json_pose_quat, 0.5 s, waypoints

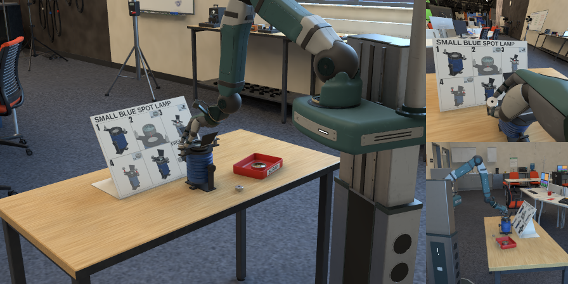R 349 -450 182, 58 -9 -81, -16 -99 0, 12, tips 9 29 123, 15 67 125, 7 45 63. Base. Camera 846 1190 745, -33 -89 -31, -94 35 -2
{"arm": {"position": [0.349, -0.450, 0.182], "rotation": [0.023, 0.948, -0.076, 0.308], "gripper": 0.012, "thumb": [0.009, 0.029, 0.123], "index": [0.015, 0.067, 0.125], "middle": [0.007, 0.045, 0.063]}, "base": [0.000, 0.000, 0.000]}

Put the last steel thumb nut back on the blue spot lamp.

{"arm": {"position": [0.307, -0.411, 0.244], "rotation": [0.083, 0.965, 0.008, 0.247], "gripper": 0.025, "thumb": [0.014, 0.019, 0.124], "index": [0.015, 0.074, 0.125], "middle": [0.007, 0.044, 0.073]}}
